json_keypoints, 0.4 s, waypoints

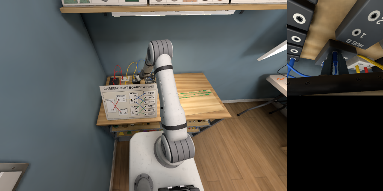R 721 144 68, 47 30 -83, -54 84 0, 11. Base. Camera -3 145 772, 59 -4 -80, -7 -100 0
{"arm": {"points": [663.9, 108.4, 167.4, 729.0, 131.5, 68.1, 712.5, 157.3, 68.0]}, "base": [0.0, 0.0, 0.000]}

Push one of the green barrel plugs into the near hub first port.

{"arm": {"points": [661.5, 106.6, 173.2, 730.6, 123.4, 73.8, 706.1, 161.9, 73.8]}}
